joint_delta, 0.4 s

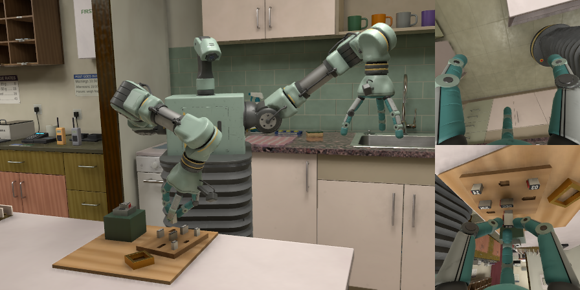R joints 107 -2 -122 66 -100 121 -100, 499 -55 99, -26 -39 -88, 49 -84 23, 15, tips 0 -17 146, 15 10 146, -10 5 143. L joints -11 128 12 90 -87 107 -117, 396 494 290, 0 0 -100, 0 -100 0, 142, tips 0 82 147, 71 -41 147, -71 -41 147. Torso joints 335. Camera 1620 144 463, -98 -7 -16, -6 100 -3

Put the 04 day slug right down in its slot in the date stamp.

R507599534539524548661485t500505498i496494497m500500500 L500498500502499498502500 T501
